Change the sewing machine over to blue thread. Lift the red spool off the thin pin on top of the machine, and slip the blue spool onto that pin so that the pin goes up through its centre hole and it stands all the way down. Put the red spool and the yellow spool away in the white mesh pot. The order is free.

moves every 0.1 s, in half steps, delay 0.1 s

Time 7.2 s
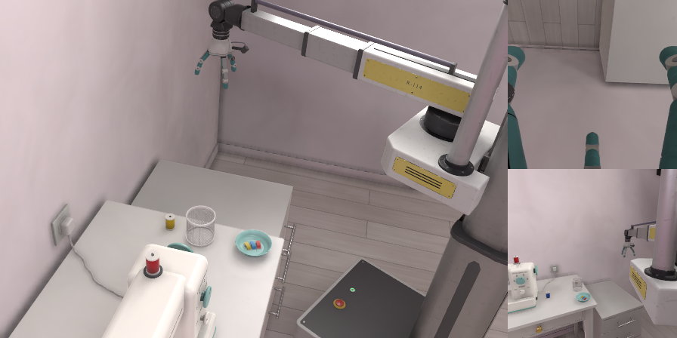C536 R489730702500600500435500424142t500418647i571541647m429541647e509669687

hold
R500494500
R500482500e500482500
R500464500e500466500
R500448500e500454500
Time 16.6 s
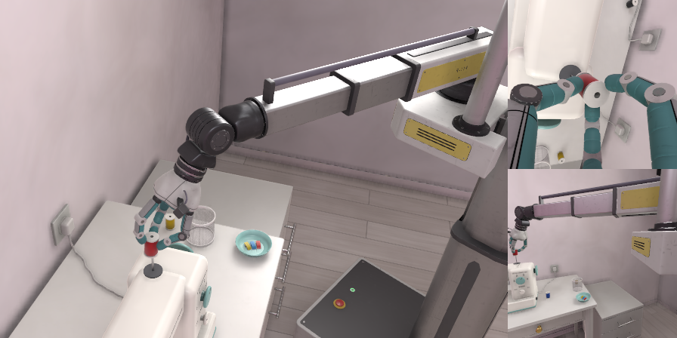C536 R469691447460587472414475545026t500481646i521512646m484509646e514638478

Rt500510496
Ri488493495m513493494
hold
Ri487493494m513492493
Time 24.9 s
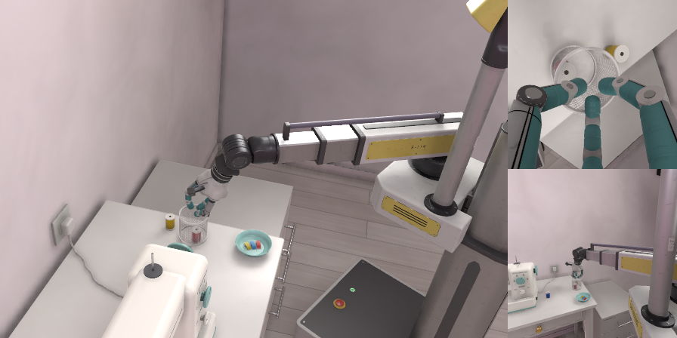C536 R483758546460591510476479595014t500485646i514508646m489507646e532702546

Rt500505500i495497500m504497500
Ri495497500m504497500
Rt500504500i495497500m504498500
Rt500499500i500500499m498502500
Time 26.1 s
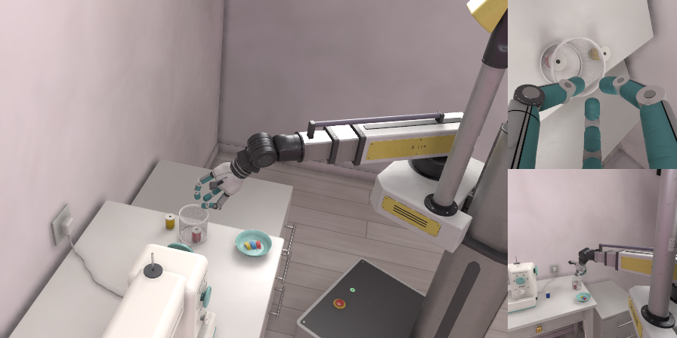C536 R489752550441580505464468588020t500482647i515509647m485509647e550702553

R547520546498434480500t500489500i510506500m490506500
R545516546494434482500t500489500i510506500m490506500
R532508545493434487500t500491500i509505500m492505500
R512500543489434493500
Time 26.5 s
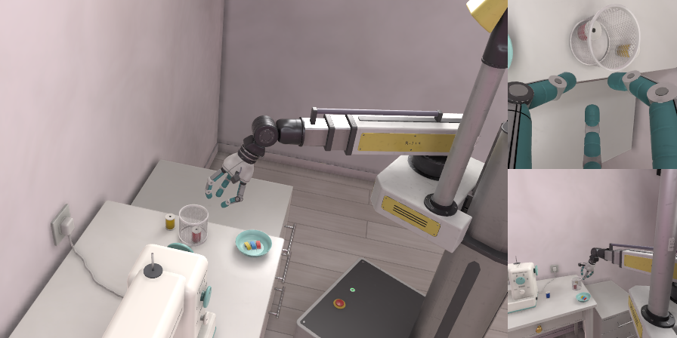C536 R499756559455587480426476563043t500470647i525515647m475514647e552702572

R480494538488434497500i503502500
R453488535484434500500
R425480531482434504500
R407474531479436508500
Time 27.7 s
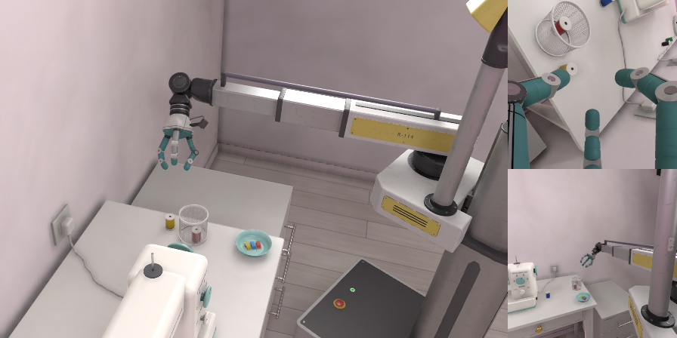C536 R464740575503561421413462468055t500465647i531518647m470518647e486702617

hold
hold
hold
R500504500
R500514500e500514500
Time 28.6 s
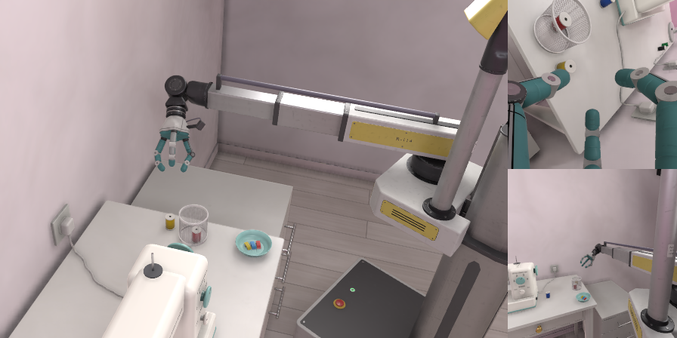C536 R462744575503560420415460467055t500465647i531518647m470518647e484707618

R500558500e500548496
R500556500e500548498
R500552500e500548500
R500540500e500548504
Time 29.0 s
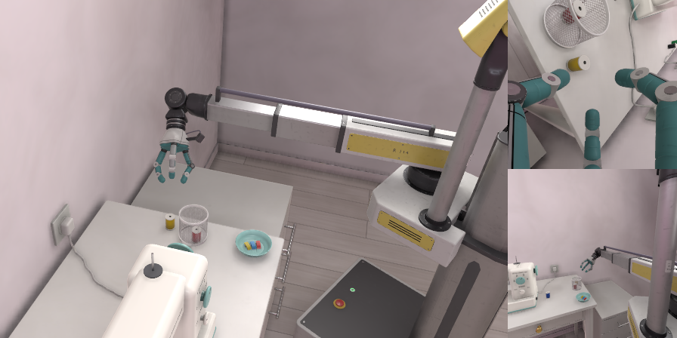C536 R462755575503561421415460466055t500465647i531518647m470518647e484718618

R500524500e500530504
Re500510502
hold
hold
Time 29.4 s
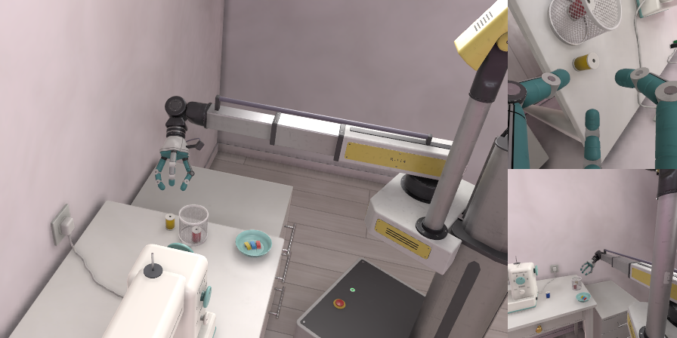C536 R462761575503559420415460467055t500465647i531518647m470518647e484724618

hold
R501506488504500502500
R501514474510500501500
R501526452518500500500
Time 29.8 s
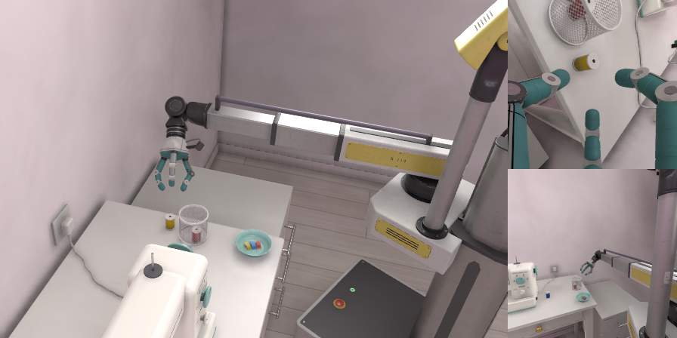C536 R462761574503561421415460466055t500465647i531518647m470518647e484724618

R500536438524500502500
R501542430528500501500
R502542434532500501500t500502500i498499500m502499500
R501540448530500501500t500505500i495497500m505497500
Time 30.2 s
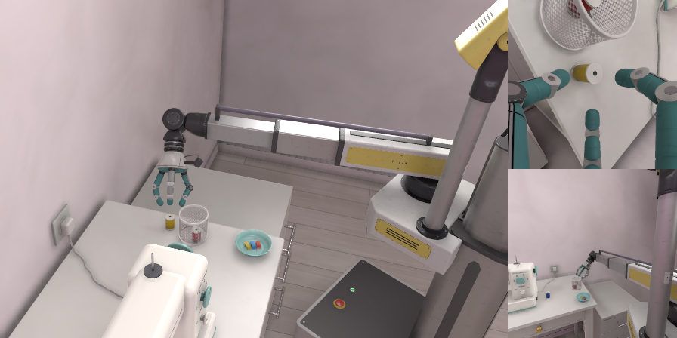C536 R462769562503573432415466460055t500465647i531518647m470518647e485724603

R501534466526500503500
R500526482520500502500t500505500i495497500m504497500
R501516490516500500500t500503499i496498499m504498499
R499508494t500507498i491495497m509495497
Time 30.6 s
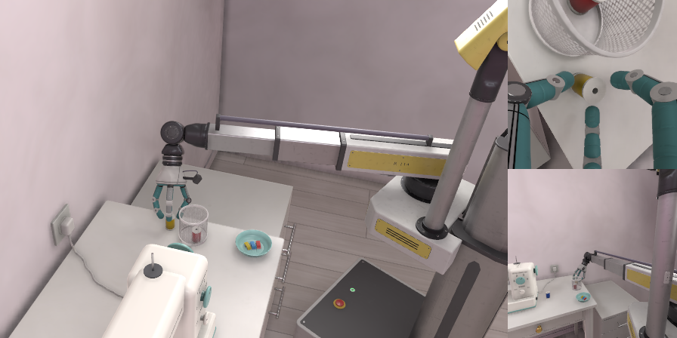C536 R462775556502584445415472454044t500470647i526515647m474515647e486724588

Rt500501500i498499500m502499500
Ri501501501m498501501
hold
hold
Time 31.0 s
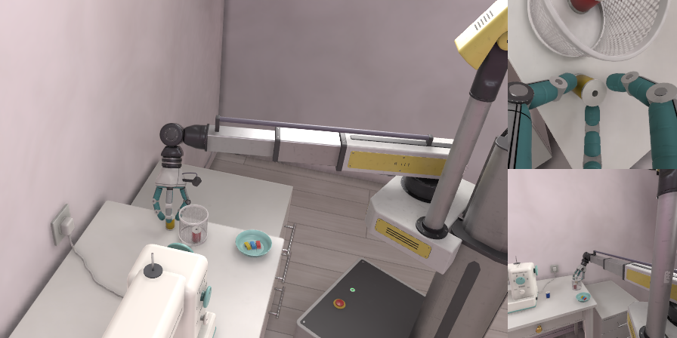C536 R462776555502585447415474454038t500472646i523513646m477513646e486724586

Rt500503500i497498500m504498500
Rt500504500i496497500
Rt500504500i496497500m505497500
Rt500504500i496497500m505497500
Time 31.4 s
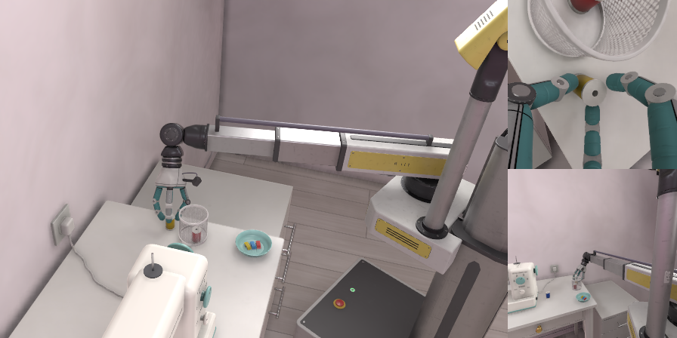C536 R462776555502585447415474454034t500475646i521512647m479512647e486724586

Rt500504500i495497500m504497500
Rt500504500i498499500m505497500
Rt500501500m501499499
Rt500505498i492495496m507496496
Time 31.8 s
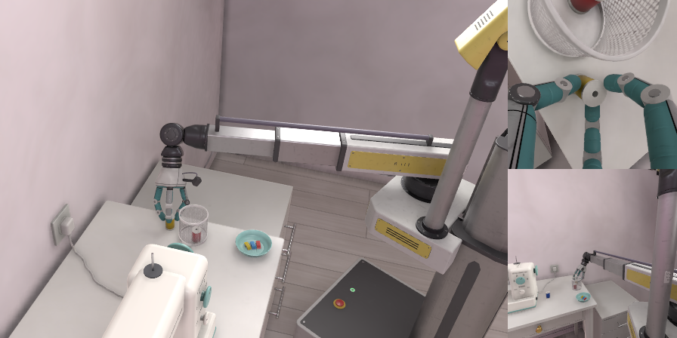C536 R462776555502585447415474454028t500478647i520512648m482510647e486724586

Rt500509496i486491493m512493493
Ri487492493m512493494
hold
Ri488493494m511494495
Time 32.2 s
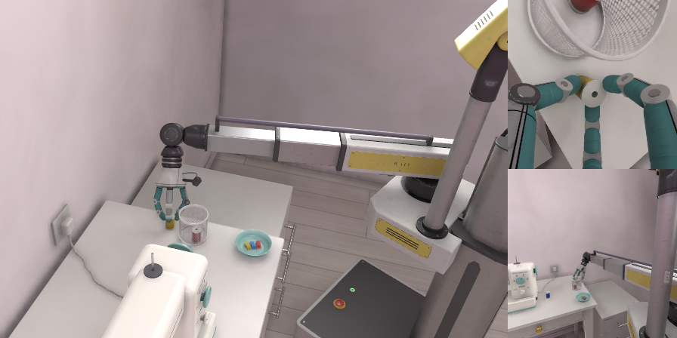C536 R462776555502585447415474454026t500478646i518511646m483510646e486724586

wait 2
R500496500
R500484500e502484500
R502466500e502468502
R502448500e502456504
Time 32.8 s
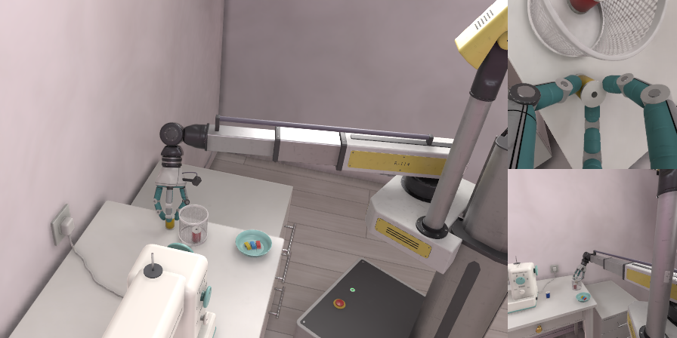C536 R462775555502585447415474454026t500478646i518511646m483510646e486723586

R500440500e501450506
R500438500e501452506
R500442500e500452504
R500448500e502452500
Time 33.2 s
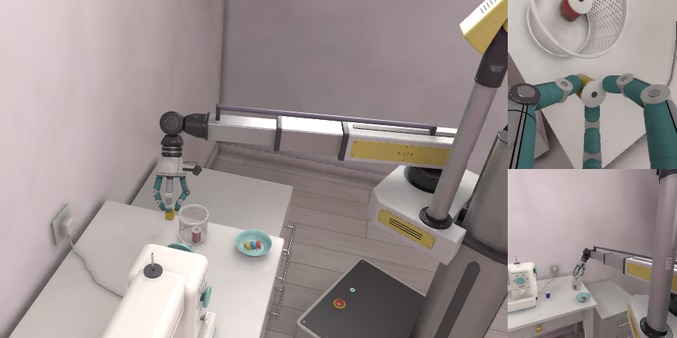C536 R462765555502584446415473454026t500478646i518511646m483510646e486713587

R500460500e501456494
R500478500t500509496i489492495
hold
hold
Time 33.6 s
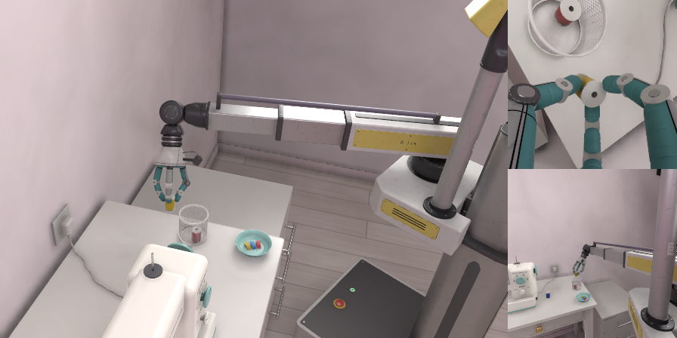C536 R462757555502585447415474454026t500478646i518511646m483510646e486705586

hold
hold
R504496500496504504500
R508490499493510507500
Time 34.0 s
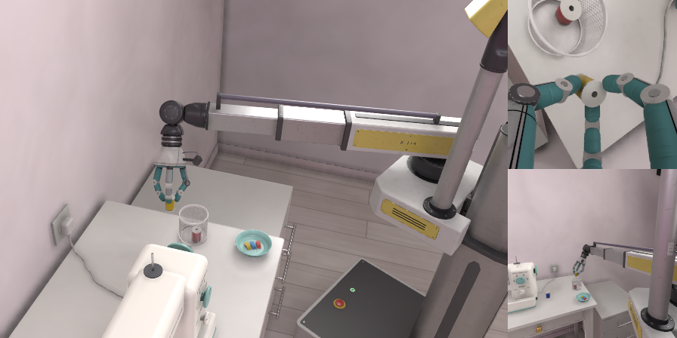C536 R462757555502585447415473454026t500478646i518510646m483510646e486705586

R516482500487518511500
R518474500481522516500
R522466500476524518500
R522460500474524519500
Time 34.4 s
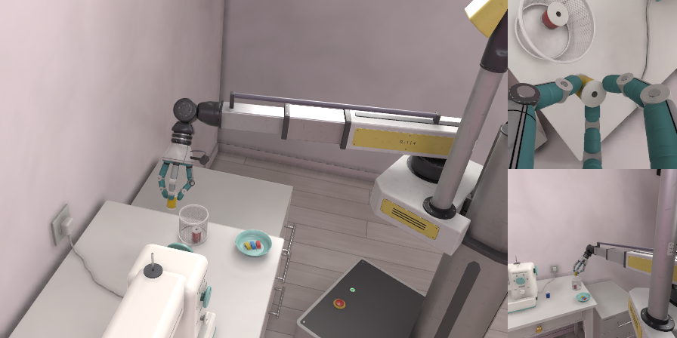C536 R465753555488578439413462468026t500478646i518510646m483510646e495705589

R522456500473524517500
R522450498471524517500
R522446498469524515500
R522442500469522515500
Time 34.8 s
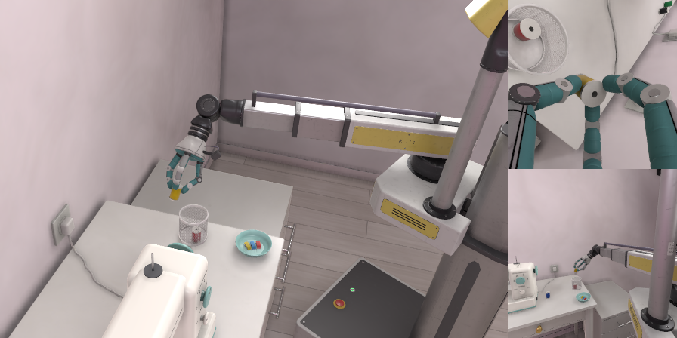C536 R469744554468563429415447491026t500478646i518510646m483510646e511705594

R522440498469520515500
R524438498469520513500
R528442497469524509500
R534452497472528503500
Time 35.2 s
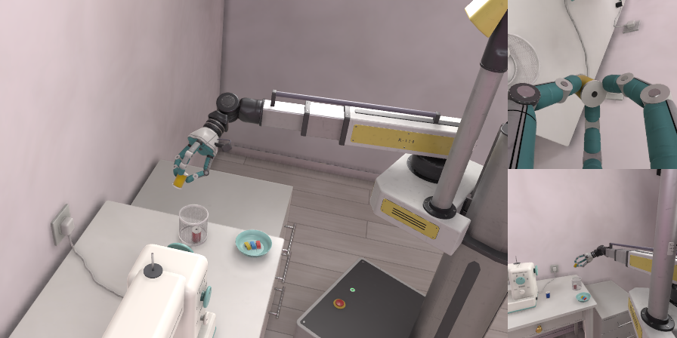C536 R473732554452544424421441515026t500478646i518510646m483510646e525705597

R538480494482532496500
R541504492491532487500
R539524492500532480500
R537534492506532477500
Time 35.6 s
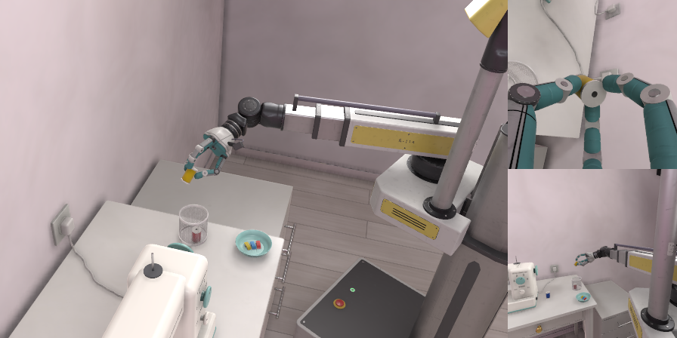C536 R480729553438538431424447538026t500478646i518510646m483510646e541705593

R535538493508534479500
R535536493508536479500m510494496
R535532493506536481500
R535528493506536483500
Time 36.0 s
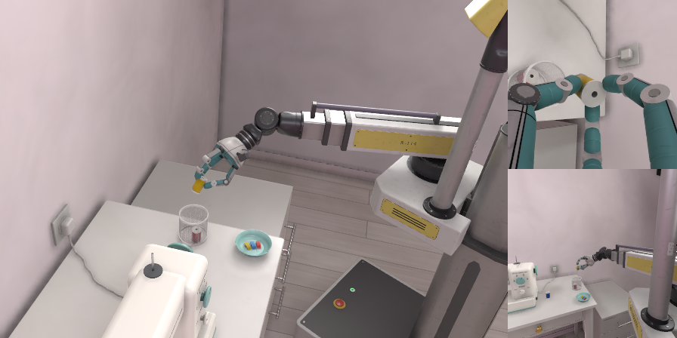C536 R487736552431551449428456554026t500478646i518510646m483510646e553705583

R535524491505538485500
R535520491505540487500
R535514493503538492500
R531508493503536494500
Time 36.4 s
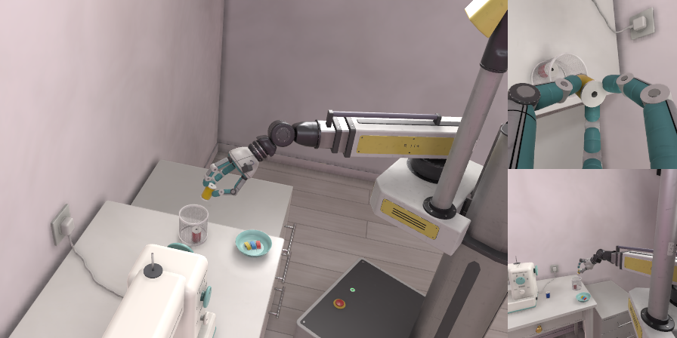C536 R494741550425559470441460570026t500478646i518510646m483509647e563705572

R526506496502530496500
R518502496502522498500
R510502499500512500500
hold
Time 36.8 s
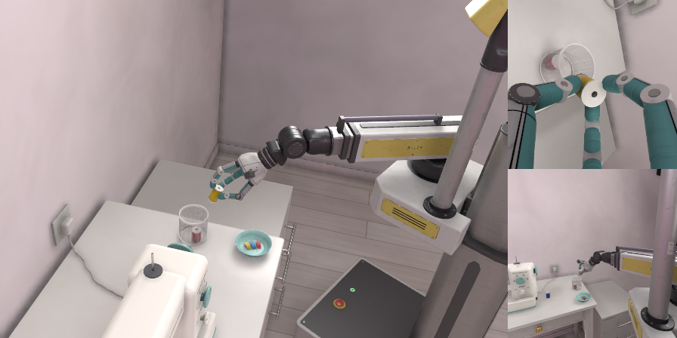C536 R498742550422561485454460579026t500478646i518510646m483509647e570705564

hold
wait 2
R488506499500500498500
R471510495501500494500
R447518489503500490500
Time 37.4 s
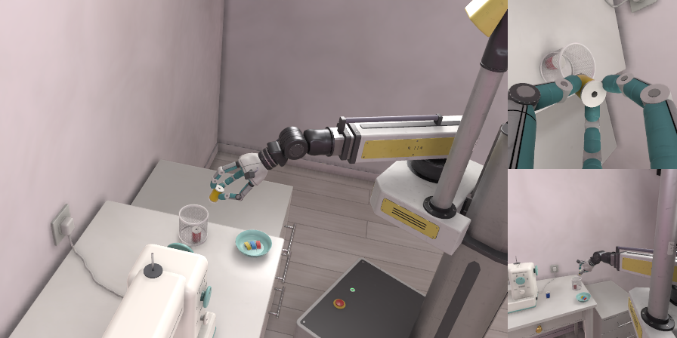C536 R498742550422561486454460580026t500478646i518510646m483509647e570705563

R430522487503498486500
R428536487504498478500
R439544490505500471500
R457546490507500469500
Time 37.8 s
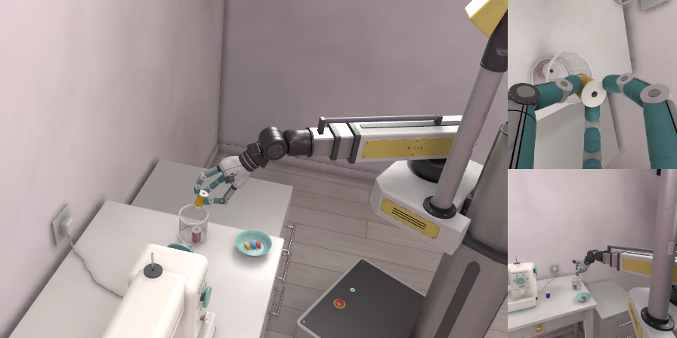C536 R486747548429569486450464578026t500478646i518510646m483509647e554705560

R469542493505500469500
R480532496504500476500
R484520498504500482500
R490514499503500488500
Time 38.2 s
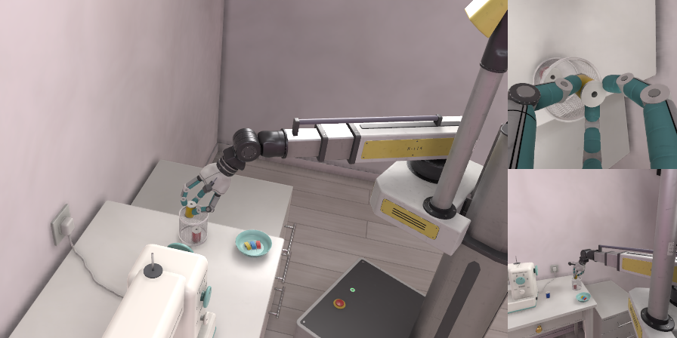C536 R479756546444582489443472577026t500478646i518510646m483509647e538705557

R492510499503500490500
R494506499501500494500
hold
hold
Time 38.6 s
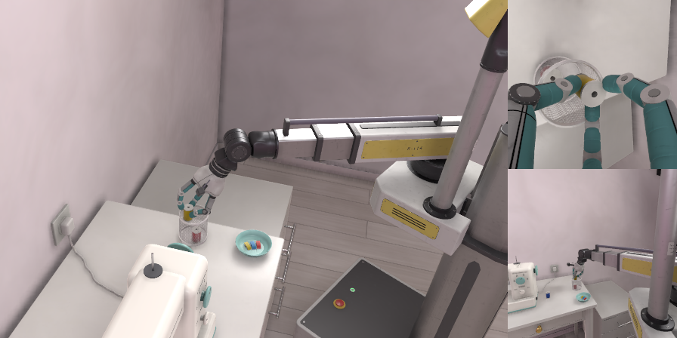C536 R477758546451586491441474577026t500478646i518510646m483509647e532705556

hold
R500502500500500498500t500505498i494496498m505497498
R500502500500500496500t500501500i499500500m501500500
R500502500t500499500i501500500m499500500
Rm499500500
